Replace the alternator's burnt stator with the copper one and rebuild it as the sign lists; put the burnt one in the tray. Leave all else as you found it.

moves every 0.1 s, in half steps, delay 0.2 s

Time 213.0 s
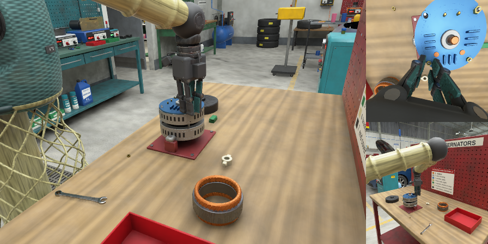C525 R497568421500600500586500552017e408468351

R489498500500602500500e496480504
R490498502500600500500e497480506
R490500504500600500500e497476509
R492500506500594500500e499478510
R494498506500558500500e500486506
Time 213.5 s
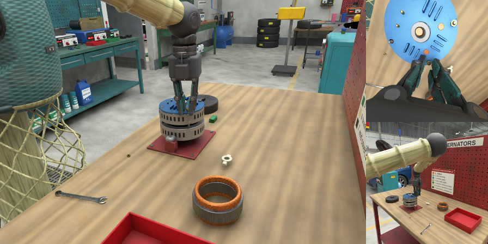C525 R495567420500600500595500469017e407464352

R499498501500514500489e501498501
R503500497500462500500
R507500496500420500500e500520492
R507500498499402501500e501524490
R508498500500398500500
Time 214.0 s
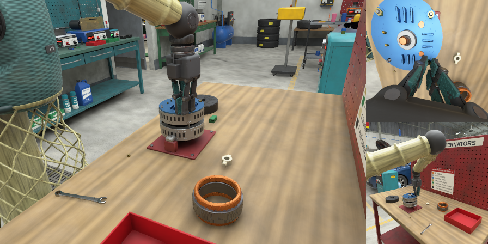C525 R494567421501600500584500446009e407462353

R509498503500398500500e503520494
R509496506500398500500e504520496
R509496506500396500500e504520496
R507496507500396500500e506518497
R507498510500396500500e507518498
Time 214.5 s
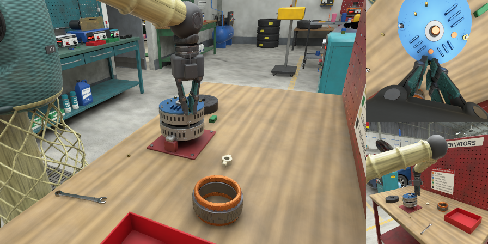C525 R497567420500600500596500529009e408467352

R506498511500398500500e507518498
R503498511500406500500e506514500
R502498507500440500500
hold
hold
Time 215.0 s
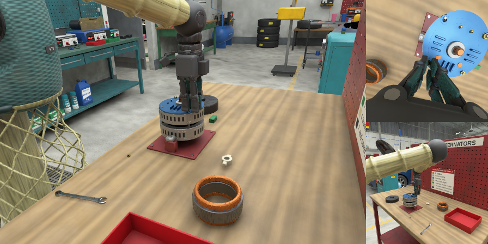C525 R498567422500600500533500594009e409471351

R499500501
hold
hold
R500482497500506500500
R498468490500516500500
R498472470500540500500
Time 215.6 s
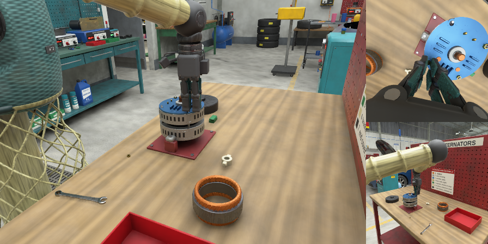C525 R499566422500600500526500597009e409471351

R498490453500566500500e476498482
R499508441500584500500e473506476
R497526434500590500500e474508478
R499546432500592500500e480514481
R499562435500592500500e486520483
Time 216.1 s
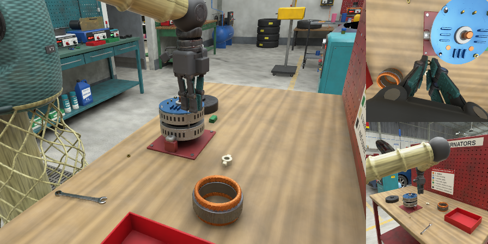C525 R498564411500600500571500570009e404470348

R499578438499590499500e491524486
R497586439499584499500e497530489
R496594449499570499500e506534494
R498592462500554500500e510534498
R498578479500534500500e513530501
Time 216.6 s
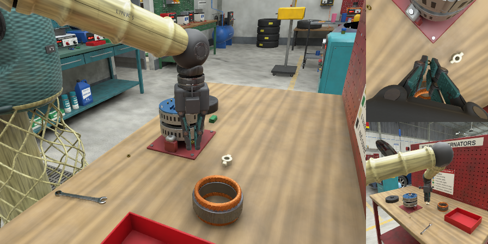C525 R498586393500600500600500491009e401477343

R501558490499518499500e511522503
R500538497
R499526501
R499512501
hold
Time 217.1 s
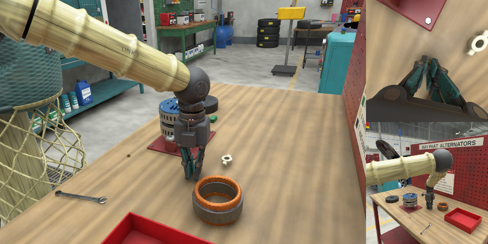C525 R498601389500600500596500474009e404483344

hold
R500500500
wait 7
R500500500500500500512
hold
hold
hold
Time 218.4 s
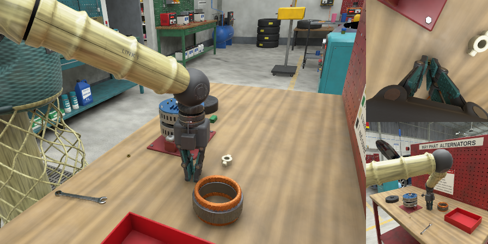C525 R498601389500600500596500474015e404483344

R499500501
R499488501
R497470503
R499440510500502500500
R496416521500504500497e482466496
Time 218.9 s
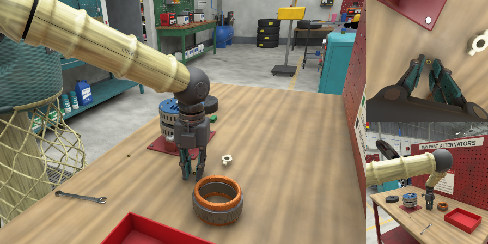C525 R498598389500600500596500474021e403482344

R495402534500506500500e482458499
R494404547500510500500e489454506
R493404557500512500500e495454511
R490408562499512501500e497454514
R490418571499516501500e506458520
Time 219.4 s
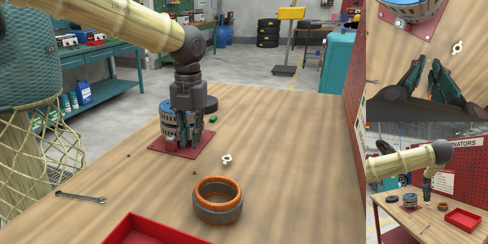C525 R496574399501600500594499467018e399470344

R487434585500518500500
R486456595501520501500
R486468604501522501500e533464540
R485482608500522500500e540472545
R484492609500522500500e543472550
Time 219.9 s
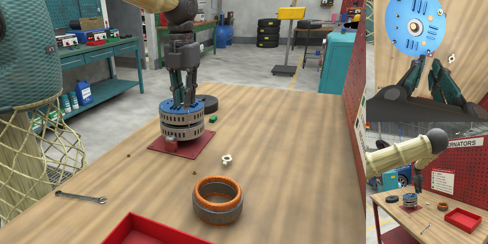C525 R493558422501600500587499451018e404459352

R482498608501524501500e545474554
R484500606501524501500e545476557
R486508592500520500500e542482552
R489520572500514500500
R494532544501508499500
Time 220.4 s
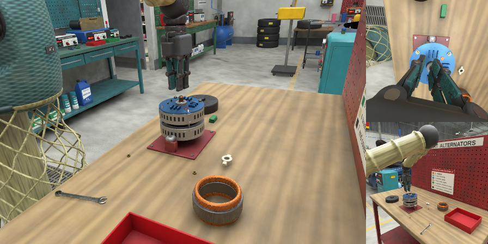C525 R488558450500600499575499433018e416452367

R496544518503504500500
R499542504
R500532500e511522500
R500518500
R499508501
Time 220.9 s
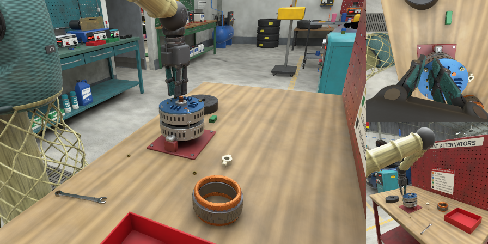C525 R487567456500600500572500430018e421454372

hold
hold
R500502500500500500488
hold
hold
